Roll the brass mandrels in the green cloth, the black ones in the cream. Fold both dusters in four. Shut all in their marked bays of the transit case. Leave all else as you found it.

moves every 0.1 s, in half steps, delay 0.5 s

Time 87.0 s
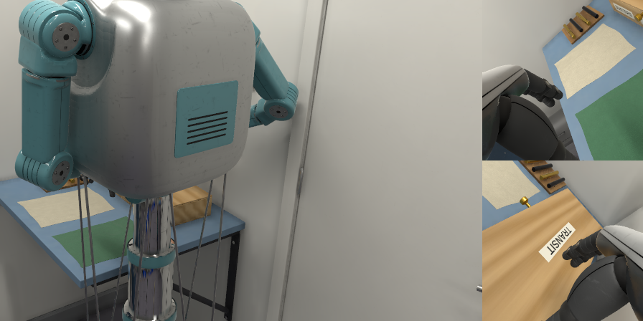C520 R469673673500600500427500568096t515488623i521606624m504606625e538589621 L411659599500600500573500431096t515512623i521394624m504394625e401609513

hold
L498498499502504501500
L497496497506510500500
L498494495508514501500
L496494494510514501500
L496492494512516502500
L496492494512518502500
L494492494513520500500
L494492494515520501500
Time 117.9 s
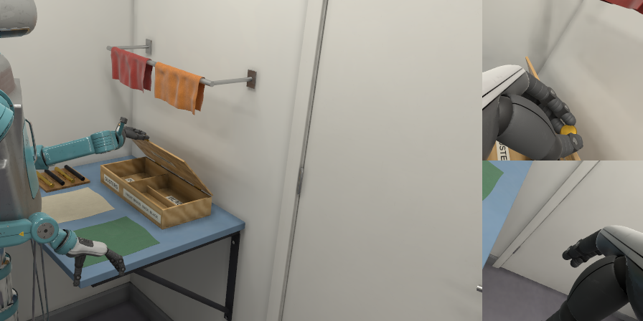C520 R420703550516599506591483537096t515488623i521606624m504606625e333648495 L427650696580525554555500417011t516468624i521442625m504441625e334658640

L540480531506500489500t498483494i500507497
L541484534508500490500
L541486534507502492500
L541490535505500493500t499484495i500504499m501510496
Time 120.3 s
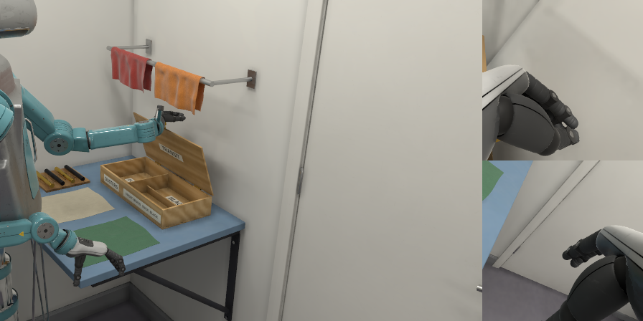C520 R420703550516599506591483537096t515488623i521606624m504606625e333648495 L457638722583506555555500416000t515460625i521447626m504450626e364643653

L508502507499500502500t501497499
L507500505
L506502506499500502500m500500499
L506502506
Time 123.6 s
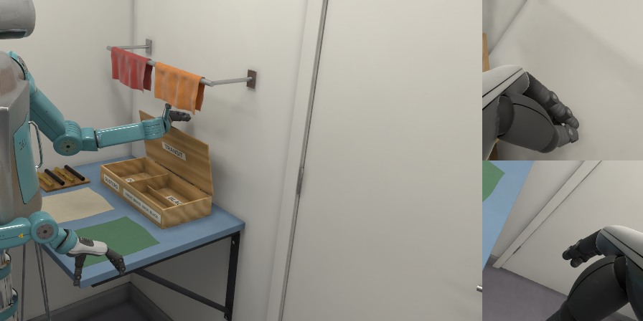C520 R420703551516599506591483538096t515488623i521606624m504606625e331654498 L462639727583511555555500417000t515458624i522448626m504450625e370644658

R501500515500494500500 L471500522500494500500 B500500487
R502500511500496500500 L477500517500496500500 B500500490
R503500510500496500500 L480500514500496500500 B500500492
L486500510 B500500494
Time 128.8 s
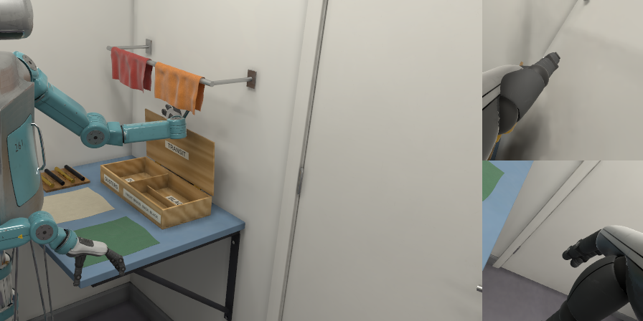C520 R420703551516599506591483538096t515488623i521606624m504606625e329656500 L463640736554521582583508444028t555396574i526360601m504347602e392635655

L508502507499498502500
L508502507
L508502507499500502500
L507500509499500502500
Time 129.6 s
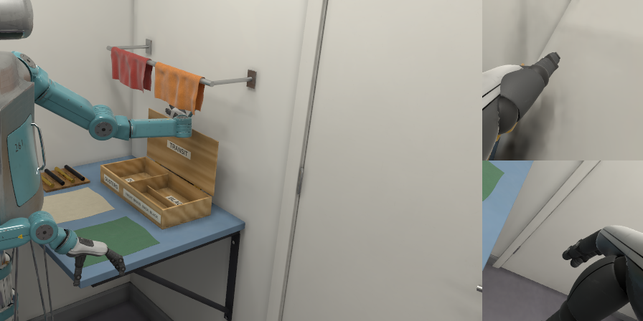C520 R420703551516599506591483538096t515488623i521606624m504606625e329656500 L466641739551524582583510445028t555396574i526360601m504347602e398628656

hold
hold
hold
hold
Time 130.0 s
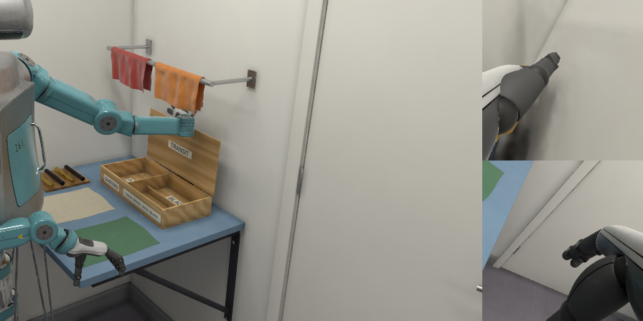C520 R420703551516599506591483538096t515488623i521606624m504606625e329656500 L468641740550526583583510446028t555396574i526360601m504347602e402623656

L487504489
L474506476
L466508469
L463508466
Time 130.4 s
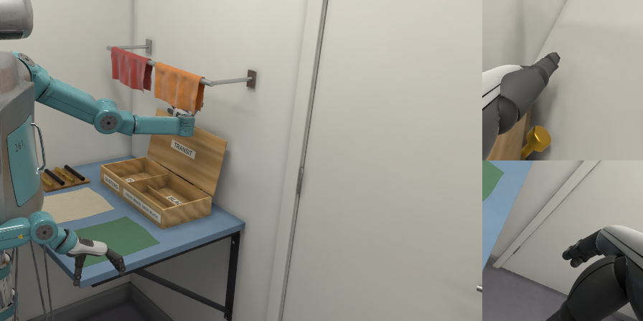C520 R420703551516599506591483538096t515488623i521606624m504606625e329656500 L468641740550526582583510446028t555396574i526360601m504347602e402623656

L459510465
L455510465
L451510464501502498500
L447512462499504497500
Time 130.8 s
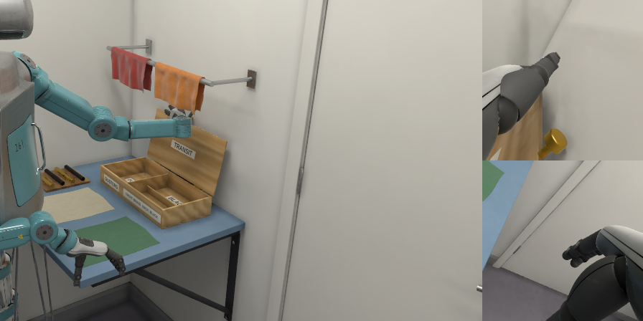C520 R420703551516599506591483538096t515488623i521606624m504606625e329656500 L464642737550526582583510446028t555396574i526360601m504347602e398629656

L439514462498506495500
L435514462498508495500e419542490
L432514463496508494500e414536491
L430514465496508494500e415530487
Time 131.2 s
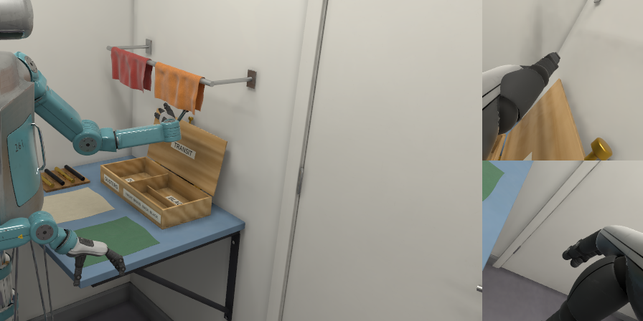C520 R420703551516599506591483538096t515488623i521606624m504606625e329656500 L455644729551526582583510445028t555396574i526359601m504347602e387641653

L431516467496508494500e416524485
L436516471498508495500e418516486
L442514478499510504500
L446512479500514513500
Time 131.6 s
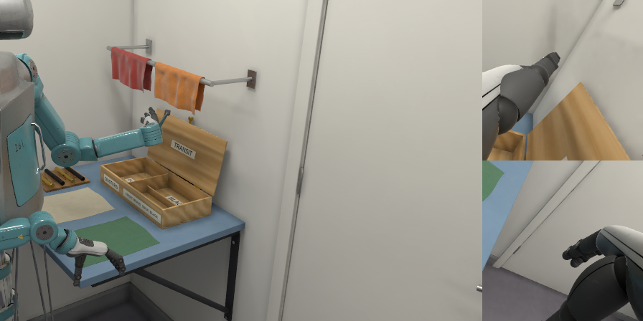C520 R420703551516599506591483538096t515488623i521606624m504606625e329656500 L442647721556526579580506441028t555396574i526359601m504347602e370651650

L450512480502516518500
L450510480505518523500
L450510480504518525500e419482512
L452510481504518525500e421476515
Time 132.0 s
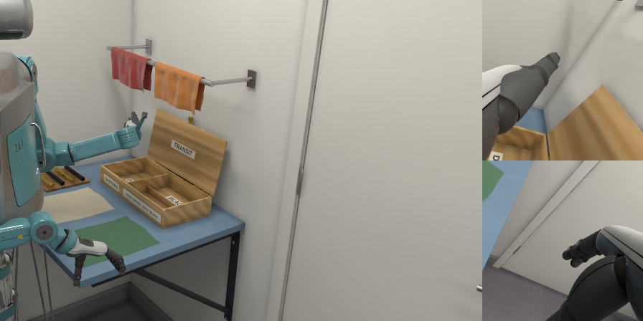C520 R420703551516599506591483538096t515488623i521606624m504606625e329656500 L428650714562526574576502435028t555396574i526359601m504347602e352656647

L454510480504518525500e423472513
L453510482504518525500
L455510482504518525500
L457510485504518525500
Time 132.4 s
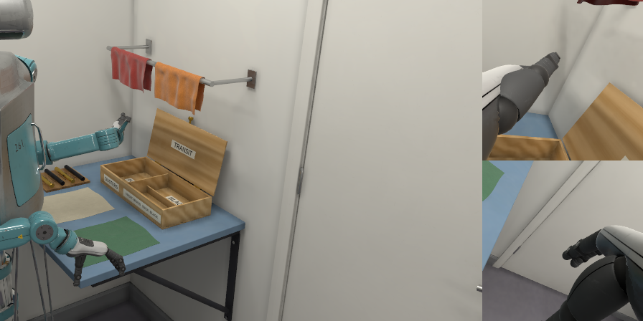C520 R420703551516599506591483538096t515488623i521606624m504606625e329656500 L416653709566535566566513426028t555396574i526359601m504347602e334656646

L458510485502518524500
L460510486502518524500e440452519
L462508487504518525500
L465506490505518523500
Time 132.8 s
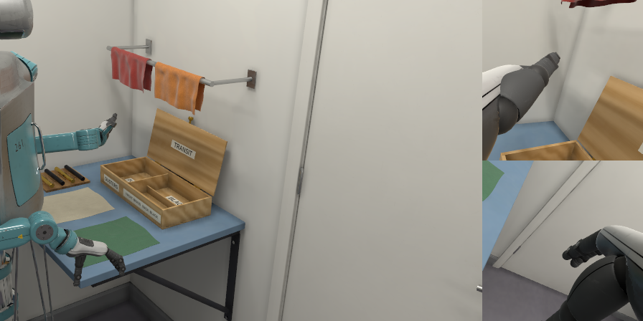C520 R420703551516599506591483538096t515488623i521606624m504606625e329656500 L406656704567546558552527419028t555396574i526359600m504347602e317650649

L469508491503518522500
L471508492503516522500
L475506493503516522500
L478506496503516520500e475452523
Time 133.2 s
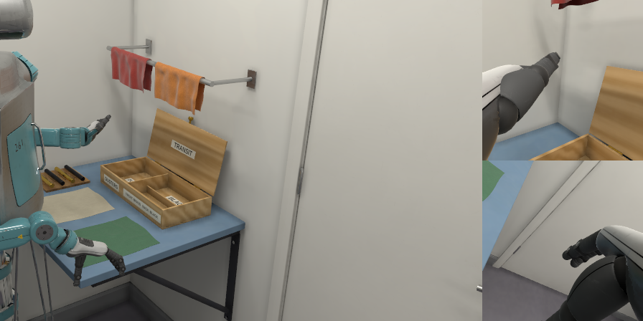C520 R420703551516599506591483538096t515488623i521606624m504606625e329656500 L397658700565557550534537413028t555396574i526359600m504347602e303641652

L480506497503514520500
L482506498503514520500e481466506
L485504499502514518500e480478491
L487504502502512518500e482486485
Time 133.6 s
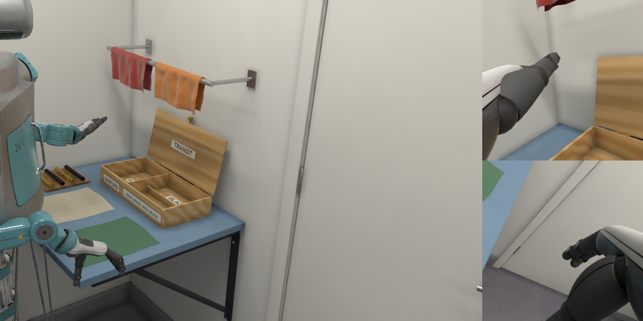C520 R420703551516599506591483538096t515488623i521606624m504606625e329656500 L390660698561567543516543411028t555396574i526359600m504347602e294630655

L489504502503512516500e486490485
L490502503503512516500e488490487
L492502504502510513500i500497496e491490495
L495502502502508511500
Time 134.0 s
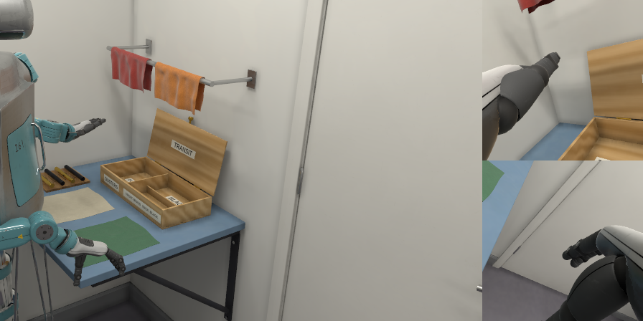C520 R420703551516599506591483538096t515488623i521606624m504606625e329656500 L386661698555574538499547412028t555396574i526359600m504347602e289621658

L497502501502506507500e496492501
hold
hold
hold
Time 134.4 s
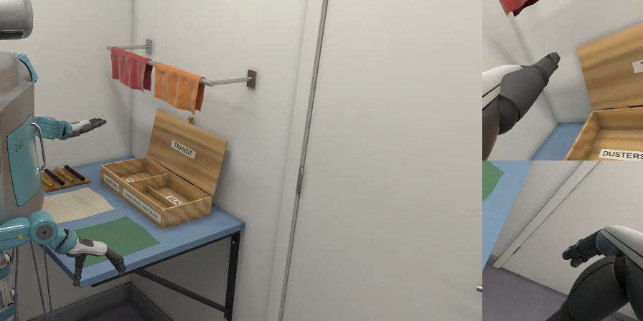C520 R420703551516599506591483538096t515488623i521606624m504606625e329656500 L383662698548580535485547413028t555396574i526359600m504347602e286618655

Lt503502501i500499498
Lt518518511i499507507m500506507
Lt522546529i497517515m500516514
Lt503574543i496527519m500530518
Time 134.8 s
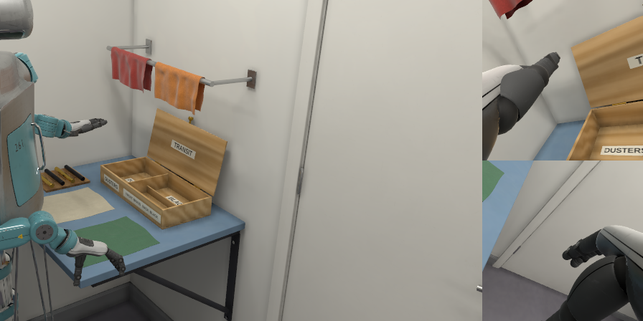C520 R420703551516599506591483538096t515488623i521606624m504606625e329656500 L383663698546582534480547414028t555396574i526359600m504347602e285617655

Lt460591541i496527516m500534516
Lt444575525m500526510
Lt453547507m500517505
Lt475518499m500510502
Lt490510497
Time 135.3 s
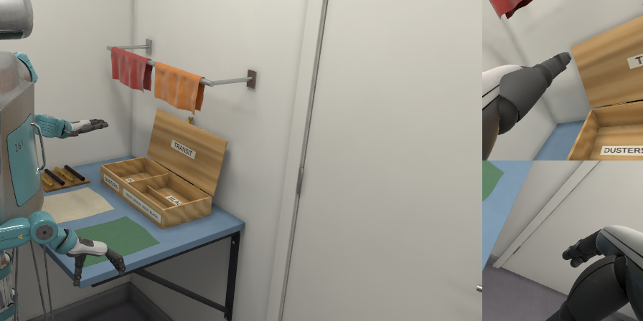C520 R420703551516599506591483538096t515488623i521606624m504606625e329656500 L383663698546582534480547414036t571411584i525367608m504352608e285617655

Lt494505498
R499500497 B500500502
R499500496500502500500 B500500504
R500500494 B500500506
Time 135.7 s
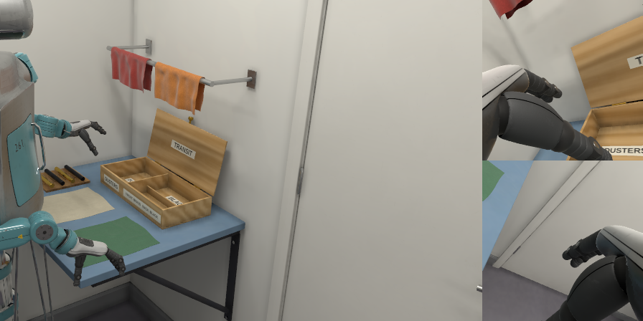C520 R420703551516599506591483538096t515488623i521606624m504606625e329656500 L383663698546582534480547414096t527502626i521393624m504387625e285617655

R499500491500504500500 B500500508
R498500489500504500500 B500500510
R498500487500504500500 B500500511
R497500484500506500500 B500500513
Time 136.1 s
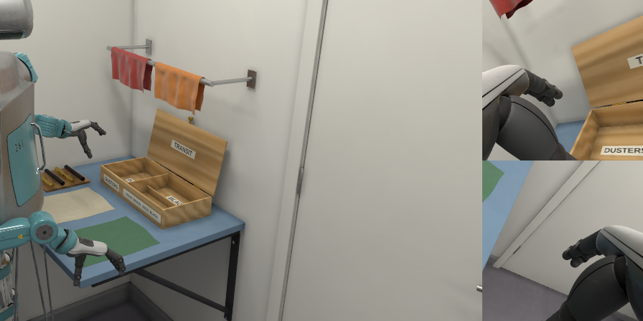C520 R420703551516599506591483538096t515488623i521606624m504606625e329656500 L382663698546582534480547414096t516511623i521394624m504393625e285617655

R498500482500506500500 B500500515
R496500482500506500500 B500500516
R497500480500508500500 B500500518
R497500480500508500500 B500500519
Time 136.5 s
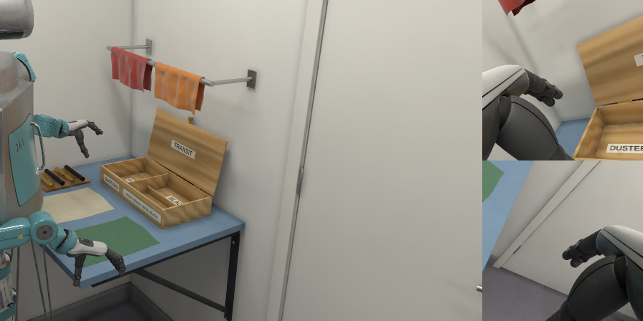C520 R420703551516599506591483538096t515488623i521606624m504606625e330656500 L379663699546582535482547414096t515512623i521394624m504393625e282617654

R497500480500508500500 B500500520
R496500475500508500500 B500500521
R496500475500510500500 B500500522
R494500475500510500500 B500500522
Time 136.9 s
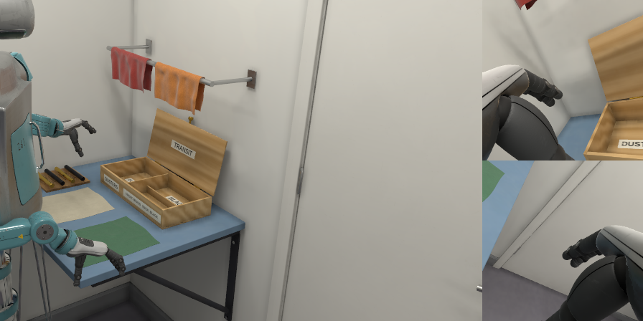C520 R420703551516599506591483538096t515488623i521606624m504606625e330655498 L373663701544582537486547413096t515512623i521394624m504393625e278617651

R496500475498510499500 B500500523
R497500473498510499500 B500500523
R497500473500510500500 B500500523
R495500473500510500500 B500500523
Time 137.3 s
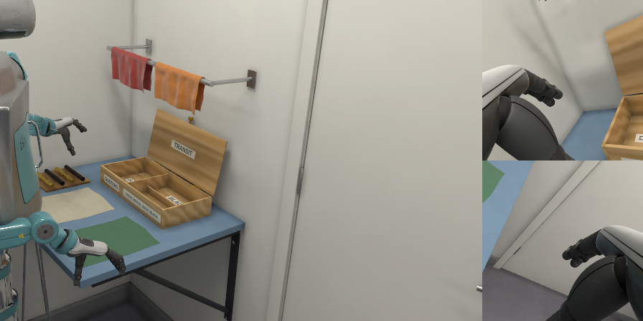C520 R421703551516599507591483538096t515488623i521606624m504606625e331653497 L364663703542582540492547412096t515512623i521394624m504393625e273617647

R494500475500508500500 B500500523
R494500475500508500500 B500500523
R496500475500510500500 B500500523
R495500477500510500500 B500500522
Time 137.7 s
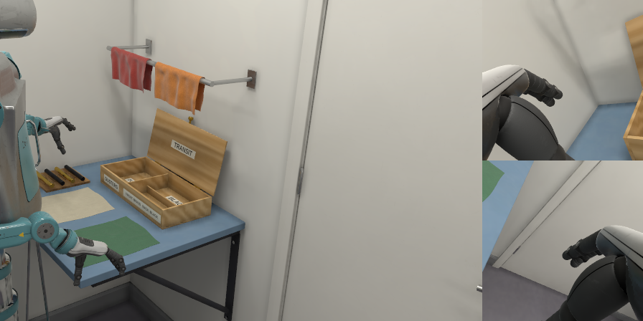C520 R421703551516599506591483538096t515488623i521606624m504606625e332651497 L354663704539582543498547412096t515512623i521394624m504393625e267617642

R497500478500508500500 B500500520
R497500478500508500500 B500500519
R497500480500508500500 B500500518
R496500482500506500500 B500500517
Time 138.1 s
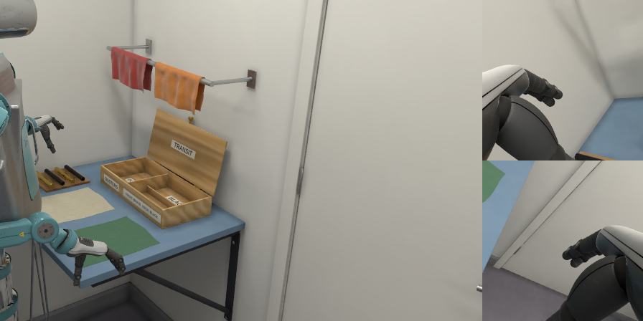C520 R420703551516599506591483538096t515488623i521606624m504606625e333649495 L344663705535582545505547412096t515512623i521394624m504393625e261617636

R498502482498506499500 B500500515
R497502484498506499500 B500500514
R498500487500504500500 B500500512
R498500489500504500500 B500500511
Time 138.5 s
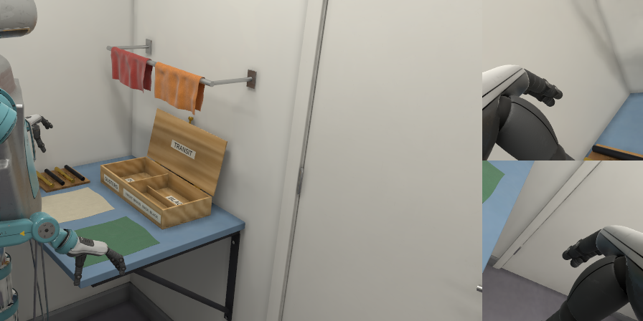C520 R421703551516599507591483538096t515488623i521606624m504606625e334647495 L335663704532582548510547412096t515512623i521394624m504393625e257617631

R500500489500504500500 B500500509
R498500493 B500500507
R499500496500502500500 B500500504
B500500502
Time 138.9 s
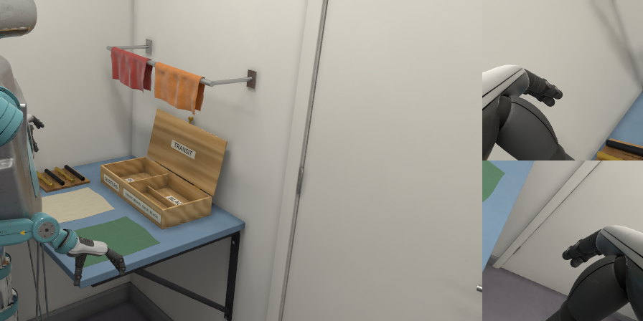C520 R421703551516599506591483538096t515488623i521606624m504606625e335645495 L328663704530582549515547413096t515512623i521394624m504393625e254617627

hold
hold
R500500500 L501506503499506504500t500491502i500503501m500504500
L502514507495512507500t500485501i500509501m500510500e498494506
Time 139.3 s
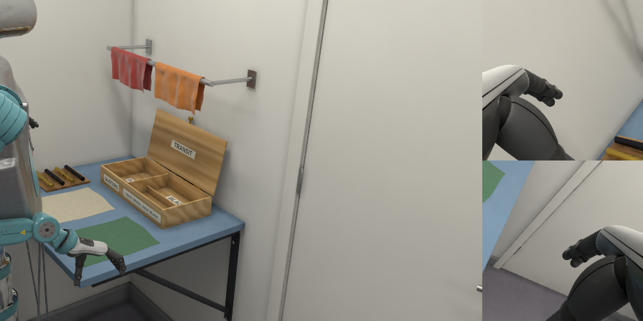C520 R421703551516599506591483538096t515488623i521606624m504606625e335644494 L324663704529582550517547413096t515512623i521394624m504393625e252617624

L501518509495514509500t500483501i500511501m500512500e500500500
L501518509495516509500t500487500i500513500m500512500e500500500
L502520511495518509500t500488500i500512500m500512500e500498506
L502522511494520511500t500486500i500512500m500512500e498494512
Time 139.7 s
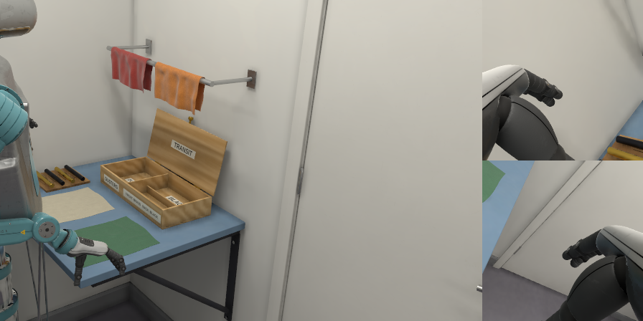C520 R421703551516599506591483538096t515488623i521606624m504606625e335644495 L323663704528582550517547413096t515512623i521394624m504393625e252617624

L502524511494520511500t500486500i500512500m500512500e498492518
L504526512493522513500t500488500i500512500m500512500e498490525
L504526514493522513500t500492500i500512500m500512500e499488532
L504526514493522513500t500499500i500510500m500511500e500484536
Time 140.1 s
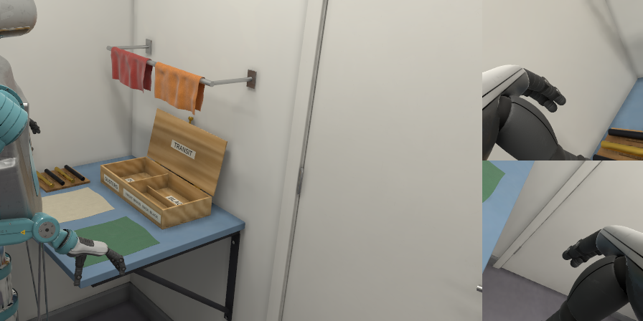C520 R421703551516599506591483538096t515488623i521606624m504606625e335644495 L324667705528586543504544410072t515494624i521408625m504407625e251616625

L504528514491524514500t500499500i500505500m500505500e501482540
L504528514491524514500t500502500i500501500m499500500e501482540
L504528514493524513500t500495499i500503499m500500499e505480546
L505528515493524513500t500499500i500501500m500502500e507480547
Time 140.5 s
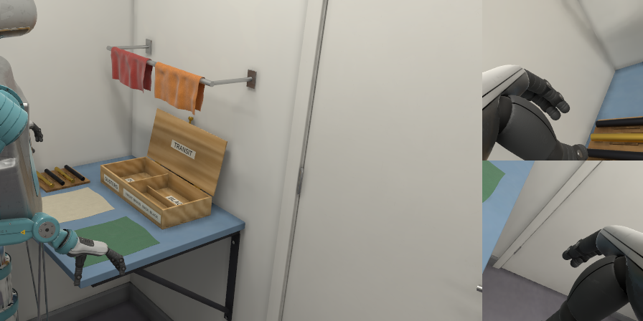C520 R421703551516599506591483538096t515488623i521606624m504606625e335644495 L324672708527590535485540409042t515479624i521422625m504421625e251615629

L504528514491524514500t500497500i500503500m500502500e511486546
L504528514491524514500t501491498i500506499m500504499e511488542
L504526512493524513500t500499500i500501500m499500500e513486543
L506526513493522513500t500502500i500498500m500501500e516484546
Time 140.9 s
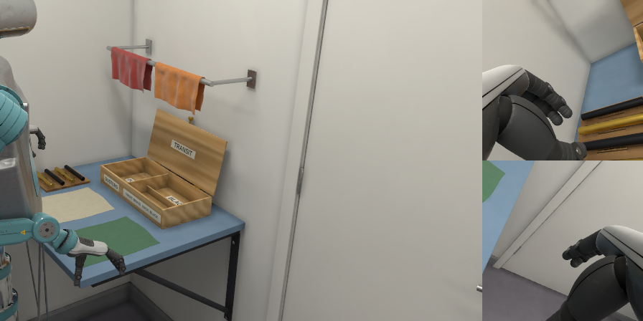C520 R421703551516599506591483538096t515488623i521606624m504606625e335644495 L325679710523594525466532412034t515478624i521429625m504428625e251611637

L504524512493520513500t499505501e518486545
L504522512493520513500e519486543
L505522510494520511500e520486541
L503520510495518509500e520486539
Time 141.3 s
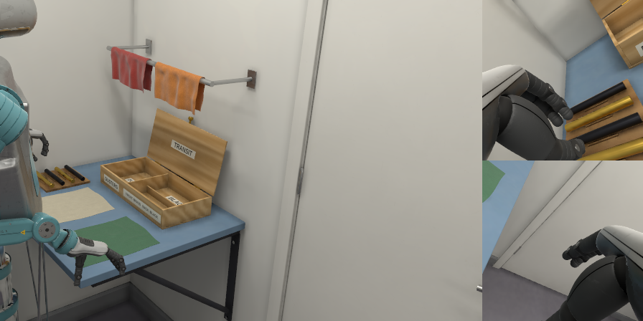C520 R421703551516599506591483538096t515488623i521606624m504606625e335644495 L326685713517597516447523418024t516472623i521434625m504431624e253608647

L502518507495514509500e520486534
L504516508495512507500e519490530
L502508505499508504500
hold
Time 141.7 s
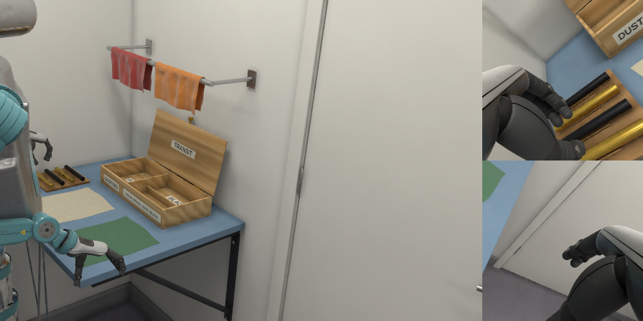C520 R421703551516599506591483538096t515488623i521606624m504606625e335644495 L326690715510599509433513427029t515475624i521431625m504431625e257605657

hold
L500500500
L500502500
L500512500497500501500
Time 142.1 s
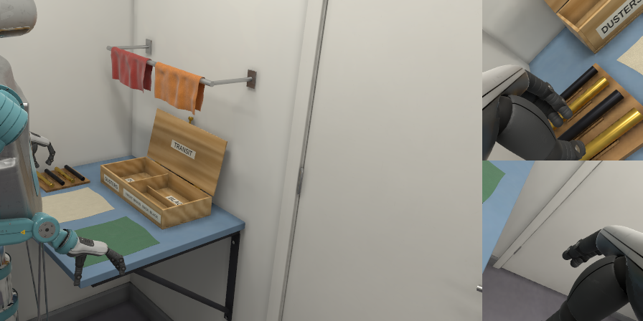C520 R421703551516599506591483538096t515488623i521606624m504606625e335644495 L327694717506600505426507434029t515475624i521431625m504431625e262603665

L500524500
L501534503499498502500
L501538503499498504500
L500538500
L500538500497500501500
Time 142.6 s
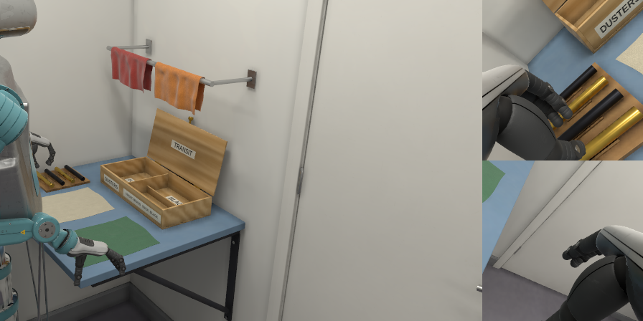C520 R421703551516599506591483538096t515488623i521606624m504606625e335644495 L327695717505600505425507434029t515475624i521431625m504431625e262602665

L499536502497500501500
L501528503
L500514500499500502500
L500504500
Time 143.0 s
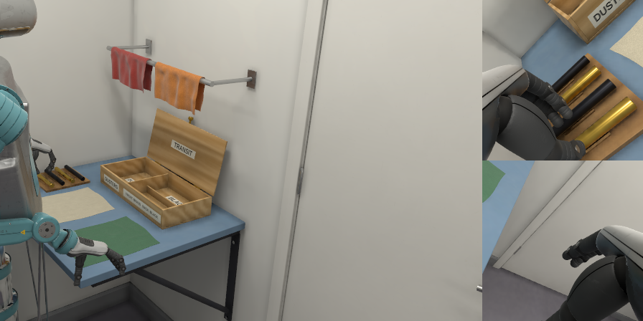C520 R421703551516599506591483538096t515488623i521606624m504606625e335644495 L327702717503600503426505433029t515475624i521431625m504431625e264607666

L498504499m500499501
hold
Lt500497500i500502500m500501501
Lt500496500i500504500m500504500
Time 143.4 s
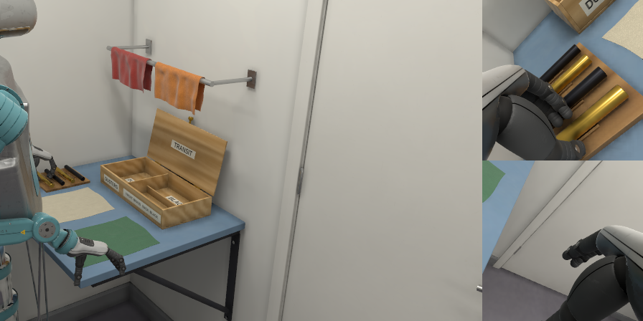C520 R421703551516599506591483538096t515488623i521606624m504606625e335644495 L327708718503600502425504433029t515475624i521431625m504432625e268611668

Lt500496500
Lt500496500i500504500m500505500
Lt500497500i500504500m500504500
Lt500497500i500504500m500504500
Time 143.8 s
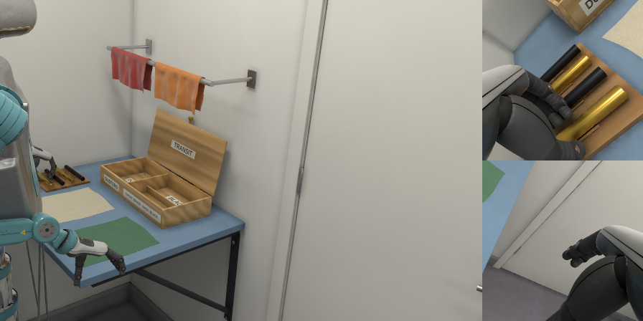C520 R421703551516599506591483538096t515488623i521606624m504606625e335644495 L327708717502600502425503433029t515476624i521431625m504432625e268611668

Lt500497500i500504500m500499500
Lt500496500i500504500
Lt500501500i500504500
Lt500496499i500503499m500502500
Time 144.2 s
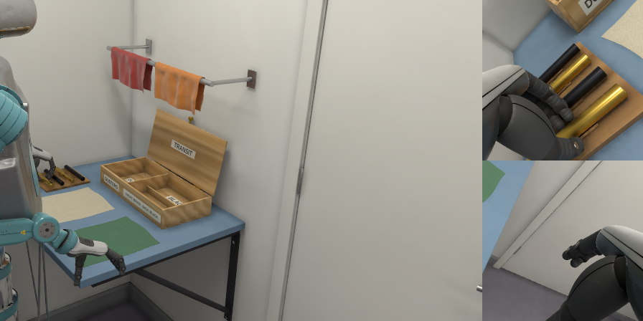C520 R421703551516599506591483538096t515488623i521606624m504606625e335644495 L327709717502600502425503433020t515471624i521435625m504437625e268611668

Lt501485495i500509496m500506498
Lt503474490i499515494m500509497
Lt503473489i499517493m500508497
Lm500508496
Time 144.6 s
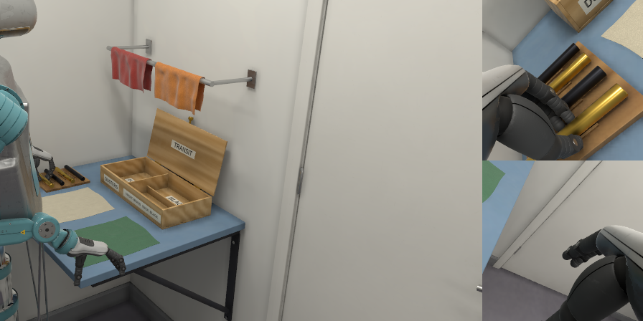C520 R421703551516599506591483538096t515488623i521606624m504606625e335644495 L327709717502600502426503433015t515469624i521439626m504437625e268611668

Li499517493m501509497
hold
hold
L501490498
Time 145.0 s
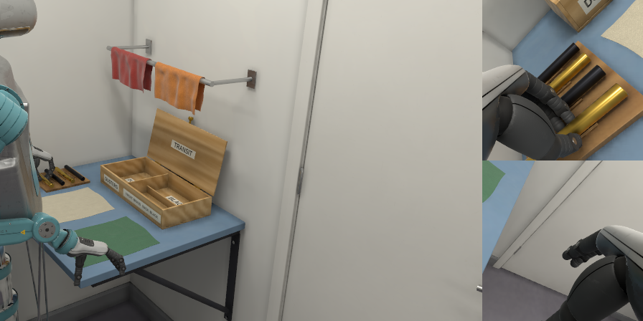C520 R421703551516599506591483538096t515488623i521606624m504606625e335644495 L327709717502600502426503433012t515467624i521440625m504439624e268611668

L502482494
L505474491
L505468491
L505466491
L506468489
L505470491
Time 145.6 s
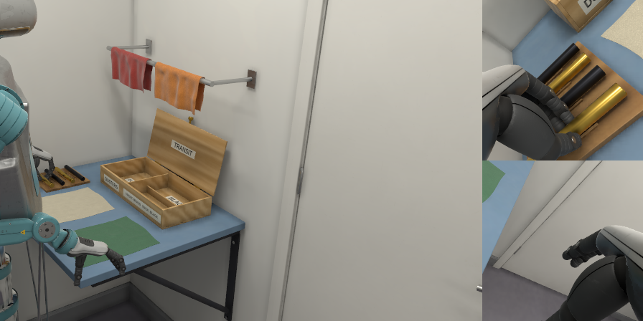C520 R421703551516599506591483538096t515488623i521606624m504606625e335644495 L327708717502600502425503433011t515466624i520440625m505440625e268611668

L505476493
L501486496
hold
hold
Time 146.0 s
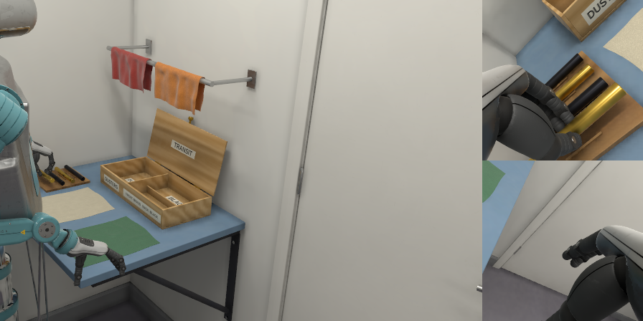C520 R421703551516599506591483538096t515488623i521606624m504606625e335644495 L328702715502600502425503433011t515466624i520440625m505440625e265608666

hold
L512494483
L525492466
L530490456
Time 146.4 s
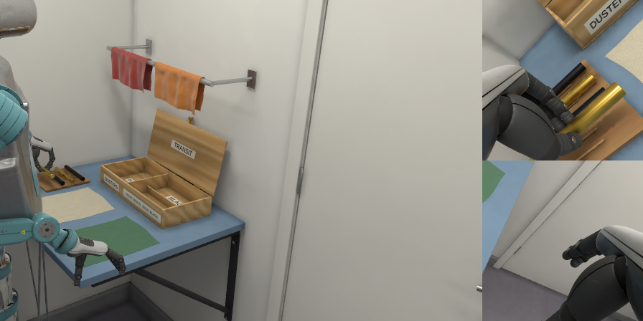C520 R421703551516599506591483538096t515488623i521606624m504606625e335644495 L329698714502600502426503433011t515466624i520440625m505440625e263606665

L532488452
L535490449
L536492445
L540492440
